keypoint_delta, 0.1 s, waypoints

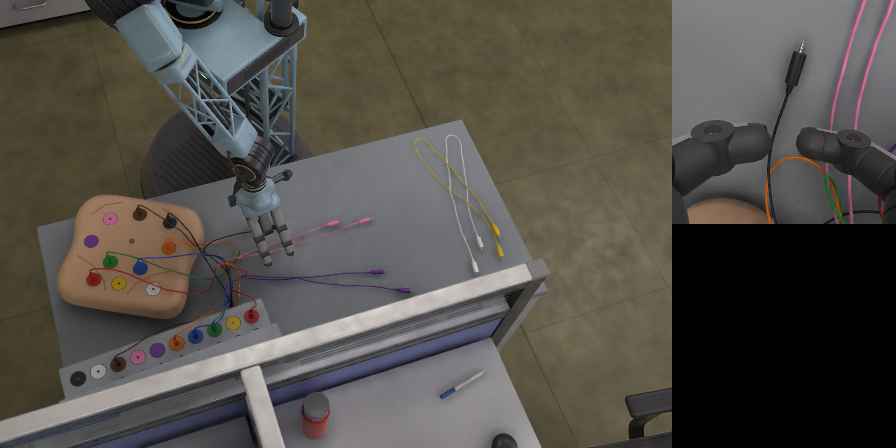R -93 1745 954, 1 100 -1, 49 -1 -87, 16, tips 0 -21 158, 30 124 157, 0 19 160, -30 125 156. Base. Camera 1811, 5 88 48, 100 -6 0

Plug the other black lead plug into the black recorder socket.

R513541503508500495491500498t500500499i500500500m500499500r500501500 B500500500
